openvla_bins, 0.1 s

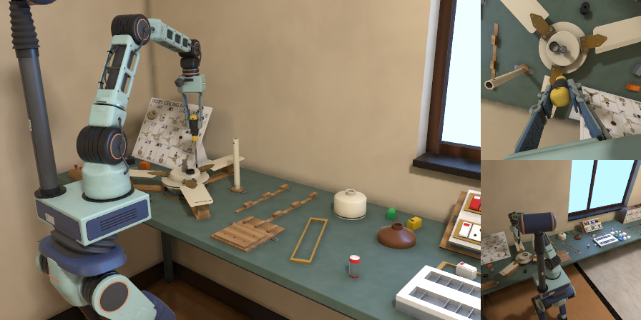R -177 -142 1827, 4 96 29, -98 -2 20, 31. Base. Camera 689, -3 -95 -31

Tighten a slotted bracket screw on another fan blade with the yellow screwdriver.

128 127 127 128 110 121 40 128 128 128
